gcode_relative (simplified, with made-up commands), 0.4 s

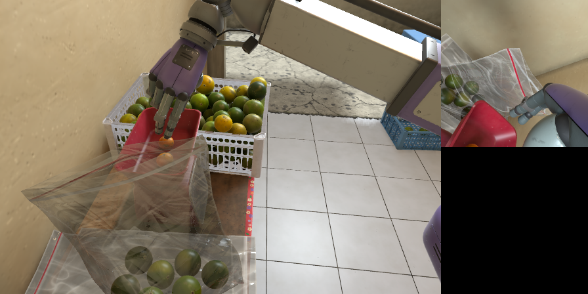R 172 699 299, 6 34 -94, -99 17 0, 65, tips 15 7 122, 24 88 123, 7 88 123, -9 32 78, -18 32 70. Camera -317 555 627, 78 9 -62, 12 -99 0

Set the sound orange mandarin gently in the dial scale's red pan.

G91 G1 X-0.6 Y-3.6 Z9.9 A0.0 B0.0 C0.0 S66.1
M100 (little) -0.3 -0.1 1.2
